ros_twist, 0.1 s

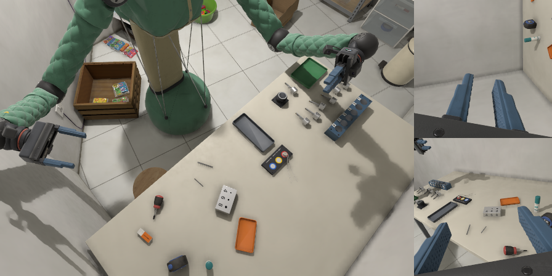R 574 -656 362, 70 68 -23, 70 -71 6, 86. L 881 73 391, 14 -99 -7, 36 11 -93, 26. Camera 1011 -533 1021, -32 27 -91, 62 78 1

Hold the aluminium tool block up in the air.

right_twist: {linear: {x: 0.102, y: 0.089, z: -0.065}, angular: {x: -0.30, y: 0.07, z: 0.34}}
right_gripper: {position: 0.086}
left_twist: {linear: {x: 0.005, y: -0.011, z: 0.003}, angular: {x: 0.32, y: -2.10, z: -0.17}}
left_gripper: {position: 0.026}
